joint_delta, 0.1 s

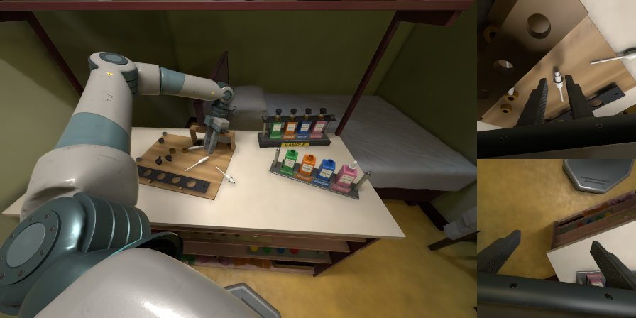R joints 117 58 -92 127 -65 98 -109, 438 -283 258, 0 0 -100, 0 100 0, 128. L joints 110 57 -127 92 -74 94 12, 512 481 66, -40 12 -91, -30 -95 0, 33. Torso joints 685. Base. Head 34 44. Camera 123 46 554, 59 40 -70, 56 -83 0

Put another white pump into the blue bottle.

L496501499503498495502500 B500500500
